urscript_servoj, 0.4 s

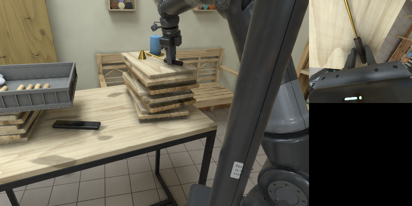R joints -67 24 -32 83 1 68 140, 526 396 1100, 24 -5 -97, 95 -21 24, 29. Camera -355 208 1351, 85 25 -46, 30 -95 3
servoj([-1.1624, 0.4170, -0.5509, 1.4450, 0.0240, 1.1783, 2.4460])
rq_move(189)

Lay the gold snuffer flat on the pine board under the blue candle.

servoj([-1.1680, 0.4056, -0.5523, 1.4204, 0.0177, 1.2140, 2.4503])
rq_move(163)
